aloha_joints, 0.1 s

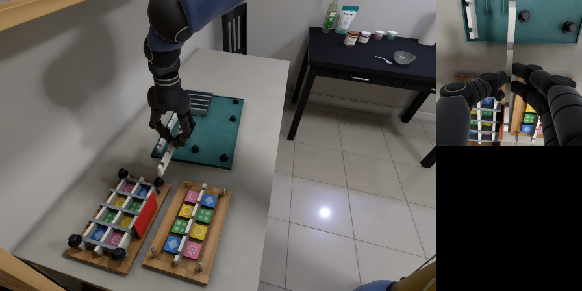R joints 14 125 -63 87 -45 35 -36, 261 -1040 152, 0 -1 -100, -41 91 -1, 3, tips 0 -14 176, 15 11 178, -15 12 178. Torso joints 623. Base. Camera 598 -643 623, -58 -41 -70, -60 80 3
[0.245, 2.183, -1.094, 1.524, -0.788, 0.608, -0.623, 0.02, 0.000, -0.014, 0.176, 0.015, 0.011, 0.178, -0.015, 0.012, 0.178, 0.623, 0.000, 0.000, 0.000]

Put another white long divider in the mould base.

[0.227, 2.189, -1.006, 1.584, -0.831, 0.584, -0.547, 0.00, 0.000, -0.004, 0.172, 0.015, 0.004, 0.175, -0.015, 0.005, 0.175, 0.623, 0.000, 0.000, 0.000]
